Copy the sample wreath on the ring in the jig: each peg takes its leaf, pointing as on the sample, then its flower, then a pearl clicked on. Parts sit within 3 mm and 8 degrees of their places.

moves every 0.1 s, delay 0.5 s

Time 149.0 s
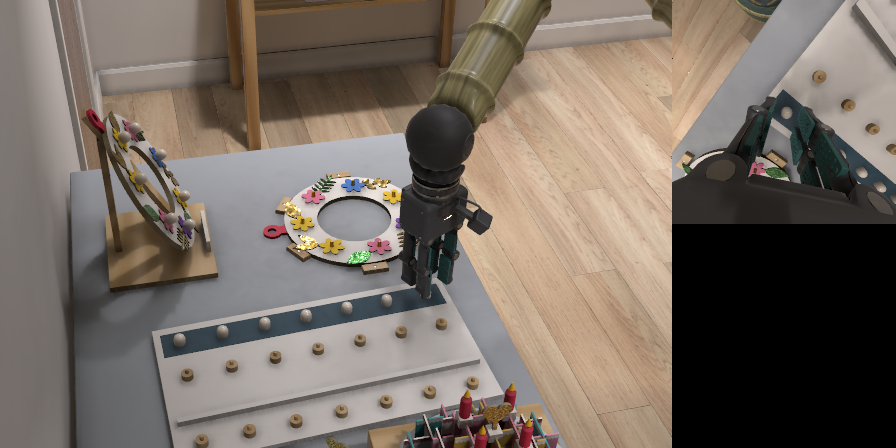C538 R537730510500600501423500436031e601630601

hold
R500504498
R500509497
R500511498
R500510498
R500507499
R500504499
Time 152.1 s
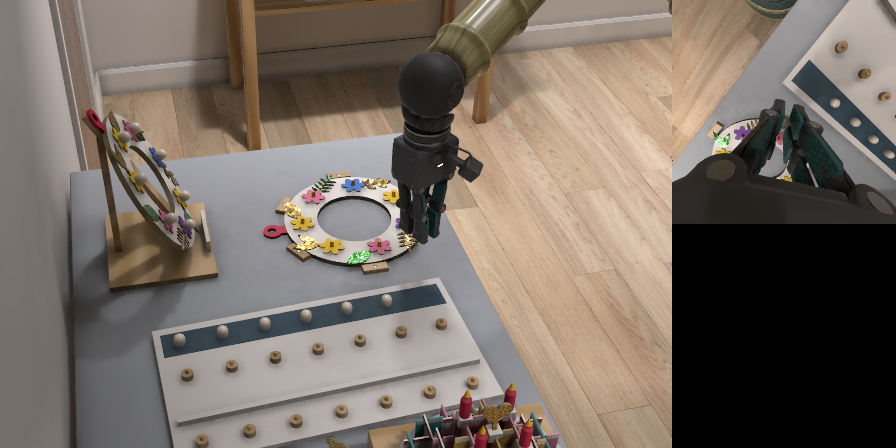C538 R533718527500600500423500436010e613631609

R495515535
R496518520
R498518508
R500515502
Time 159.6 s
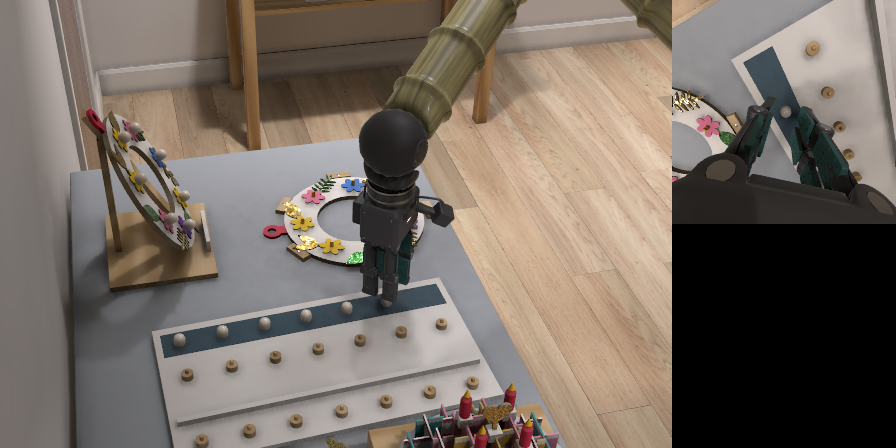C538 R522729505500600501456501410030e590630594

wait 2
R501504499
R501509499
R501511499
R501509499
R500506499
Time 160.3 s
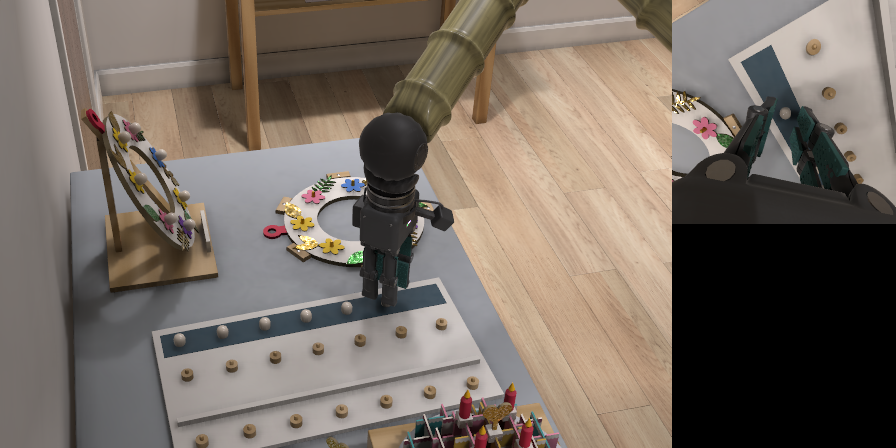C538 R522730505500600500456500410030e590631594

R500504499
hold
R500501500
R500501500500500500470
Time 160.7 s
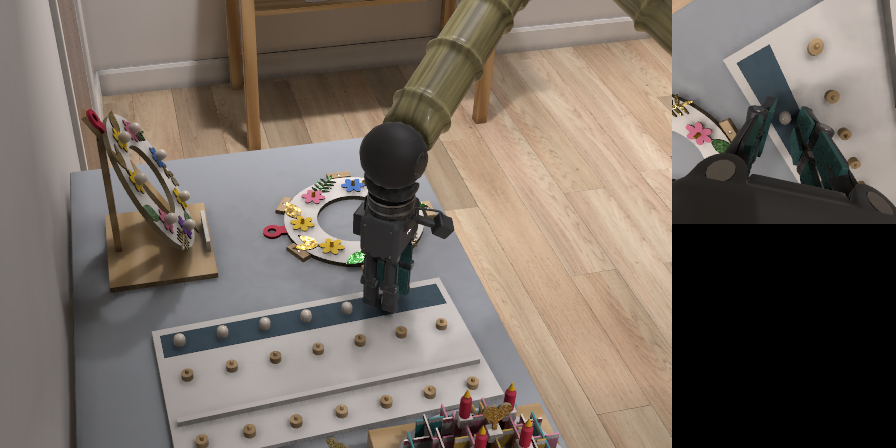C538 R522733505500600500456501410030e589632593

hold
hold
hold
hold
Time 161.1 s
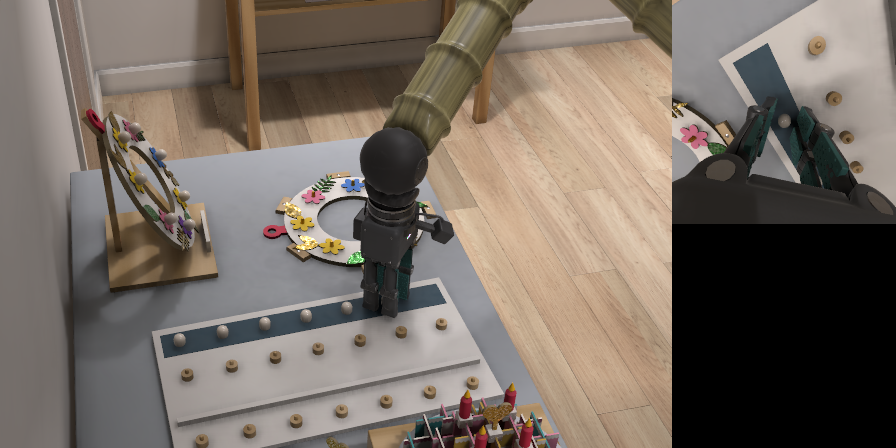C538 R522735505500600500456500410030e588633593

hold
hold
hold
R500496499
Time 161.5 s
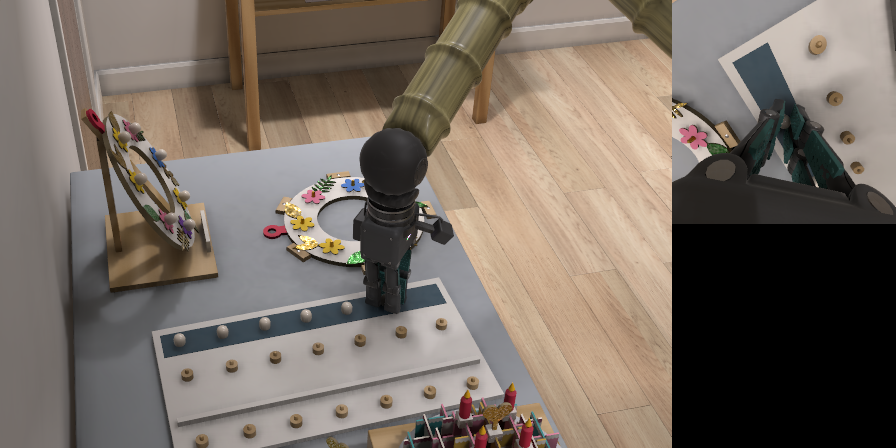C538 R522735505500600500456500410011e588633593

R500492499
R500482500
R500473501
R499468506
R498469513
R495478530
R493488546
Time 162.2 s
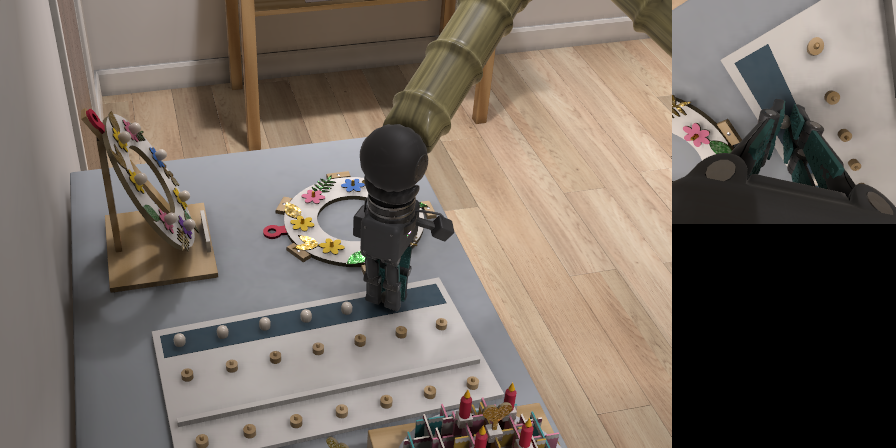C538 R522733504500600500456500410011e589632593

R492495560
R490498567
R489499570
R490500570
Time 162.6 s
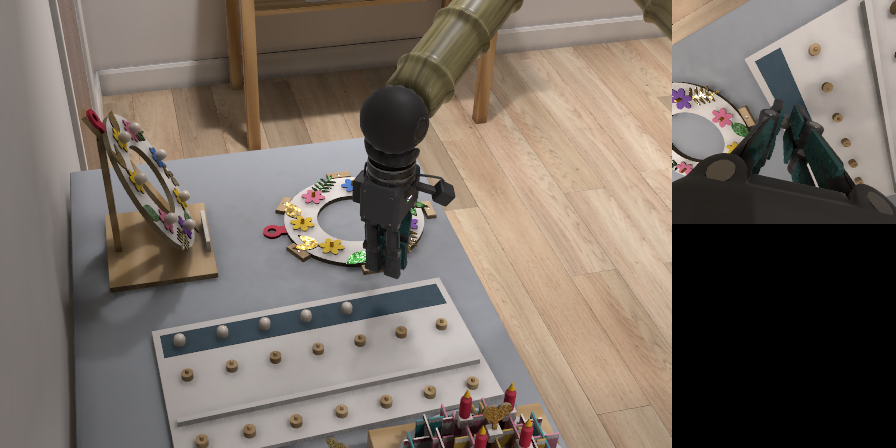C538 R521720509500600500456500410011e594628596

R490501570
R490503568
R491508559
R493513547502500500500
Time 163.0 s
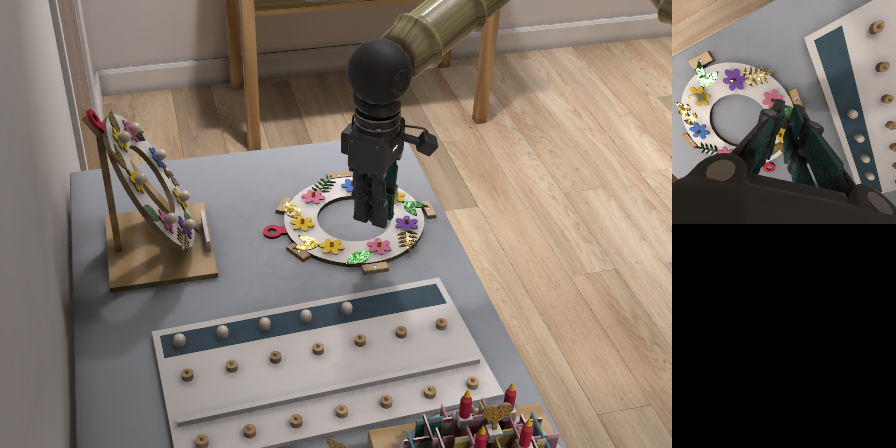C538 R517718535500600499456499410011e607634607

R496517530
R498519514e499511503
R499518504
R500515500
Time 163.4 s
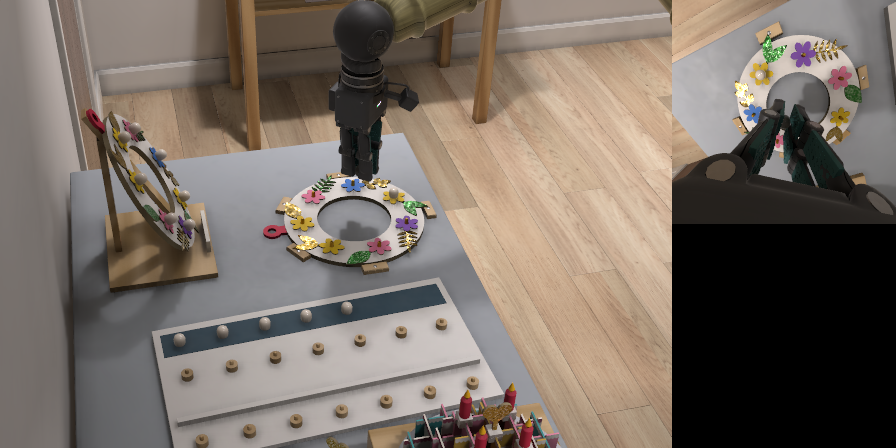C538 R512719564500600499456499410011e618641615

R500509499
R500504499
hold
hold
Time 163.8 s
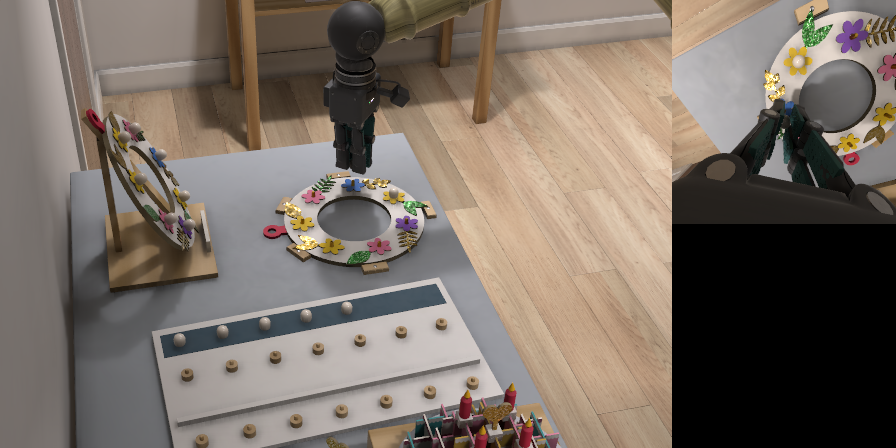C538 R510726576500600500456500410011e620646617

hold
R500500499
R500502499
R500504499
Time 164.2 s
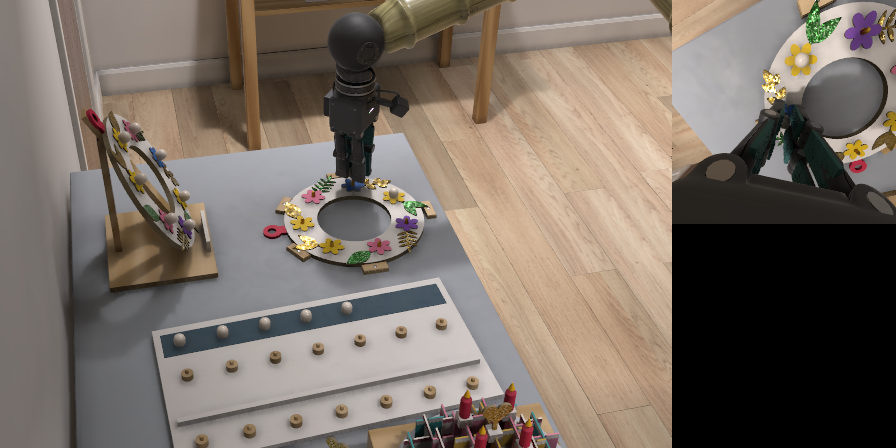C538 R510730576500600501456500410011e620648618

R500505499
R500504499
R500504499
R500504499
R500504499
R500503499
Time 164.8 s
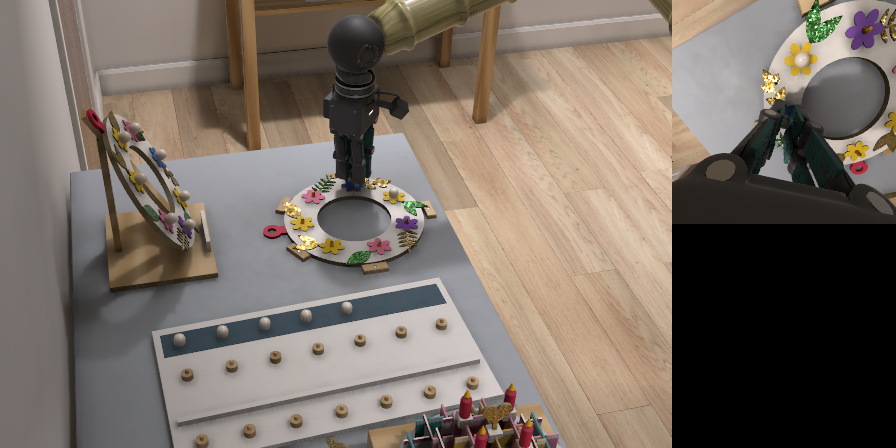C538 R510731576500600501456501410011e619648618

R500503499
R500503500
R500504500
R500505500
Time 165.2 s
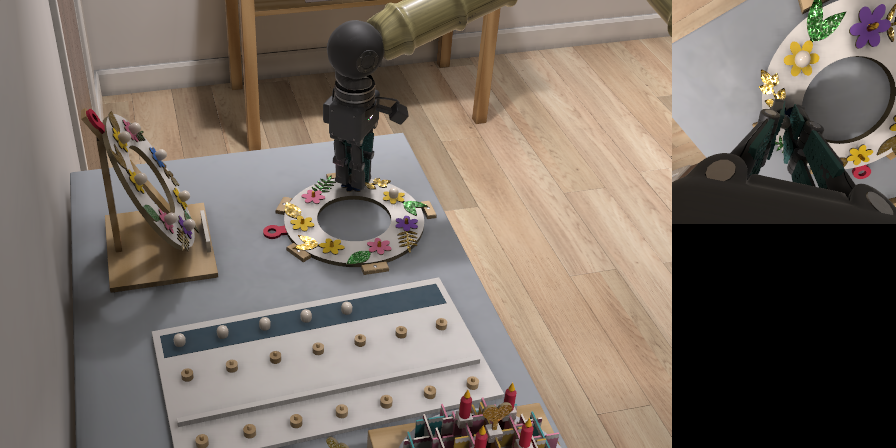C538 R510733576500600501456501410011e619649617

hold
hold
R500502499
R500500499
